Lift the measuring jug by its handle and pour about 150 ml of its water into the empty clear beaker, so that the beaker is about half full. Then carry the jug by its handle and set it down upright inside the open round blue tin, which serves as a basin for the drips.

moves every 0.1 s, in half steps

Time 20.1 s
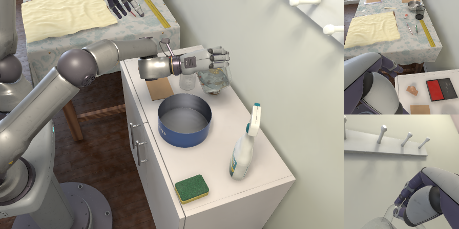C549 R551655453585528544551434444002t517542637i523560637m506561637r487560633 L472642498553585495551463423106t517512636i528385637m506384638r482384634

R484504524487500490500
R489502517490500494500i499488495r500497499
R493502512494500498500
R496498505498500499500
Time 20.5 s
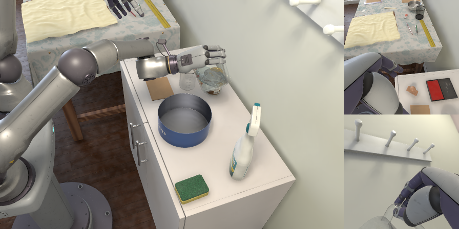C549 R549655456586528542548429449002t517542637i523560637m505561637r487560633 L472642498553585495551463423106t517512636i528385637m505384638r482384634

hold
R498498499500500500500
hold
hold
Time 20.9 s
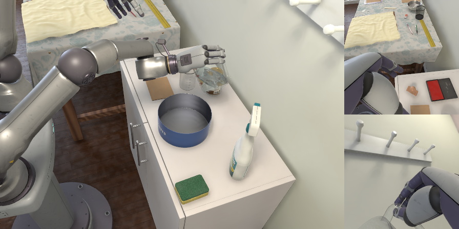C549 R549655456586527542548428449002t517542637i523560637m506561637r487559633 L472642498553585495551463423106t517512636i528385637m505384638r482384634

hold
hold
hold
hold
